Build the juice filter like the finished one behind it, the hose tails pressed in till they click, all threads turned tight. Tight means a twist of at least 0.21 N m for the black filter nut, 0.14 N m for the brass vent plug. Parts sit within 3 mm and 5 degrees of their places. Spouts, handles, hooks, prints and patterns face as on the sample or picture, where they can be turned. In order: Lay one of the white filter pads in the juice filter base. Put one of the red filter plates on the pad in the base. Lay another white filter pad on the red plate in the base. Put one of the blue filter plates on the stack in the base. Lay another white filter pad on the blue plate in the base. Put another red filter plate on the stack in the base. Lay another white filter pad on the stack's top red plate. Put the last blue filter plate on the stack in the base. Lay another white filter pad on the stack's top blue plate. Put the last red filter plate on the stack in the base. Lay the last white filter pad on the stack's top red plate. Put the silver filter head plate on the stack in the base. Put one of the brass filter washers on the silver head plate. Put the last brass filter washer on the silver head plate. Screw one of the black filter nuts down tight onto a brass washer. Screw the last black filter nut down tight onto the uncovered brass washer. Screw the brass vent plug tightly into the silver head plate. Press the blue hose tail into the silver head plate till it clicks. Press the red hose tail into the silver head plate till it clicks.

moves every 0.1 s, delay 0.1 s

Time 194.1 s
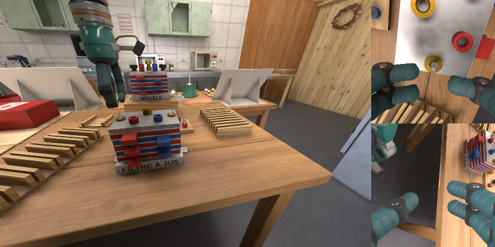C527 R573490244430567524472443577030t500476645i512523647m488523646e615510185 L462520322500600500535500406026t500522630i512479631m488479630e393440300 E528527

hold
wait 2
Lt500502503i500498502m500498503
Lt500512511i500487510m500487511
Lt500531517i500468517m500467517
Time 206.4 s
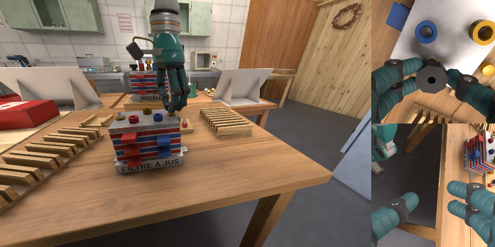C527 R573490244430567524472443577030t500476645i512523647m488523646e616510185 L493523329500600500439500579023t500521645i512481646m488479646e425433314 E528527

L501500499500557501500t500479491i500514495m500518494
L501501499500557501500t500477490i500515494m500519493e500503501
L500501498500557500500t500478490
L500500498500557500500t500478491i500514495m500518494
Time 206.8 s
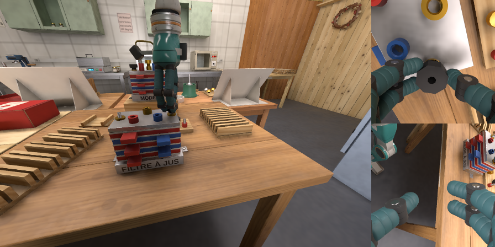C527 R573490244430567524472443577030t500476645i512523647m488523646e616510185 L493523329500600500527500596023t500521645i512482646m488480646e425436315 E528527

L500501498500557500500
L500500498500556500500e498503501
L499500497500557500500
L499501497500557500500
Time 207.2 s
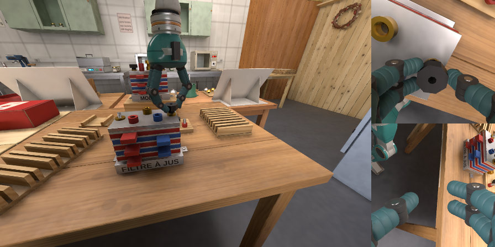C527 R573490244430567524472443577030t500476645i512523647m488523646e615510185 L493523329500600500589500545023t500521645i512482646m488480646e424437315 E528527

L498501498500557500500e498503500
L498500498500557501500t500479491i500512496m500516494
L498501498500557501500
L497501498500557500500
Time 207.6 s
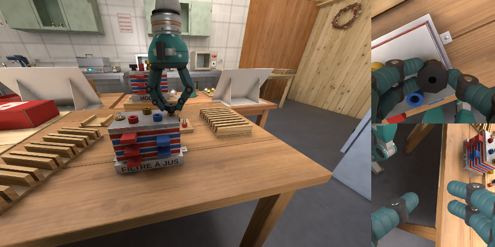C527 R573490244430567524472443577030t500476645i512523647m488523646e615510185 L493523329500600500593500463023t500521645i512482646m488480646e423439316 E528527

L497500498500557500500t500480492e497503500
L497501499500556501500
L497501499500556501500m500515495
L497501499500557500500e497503500
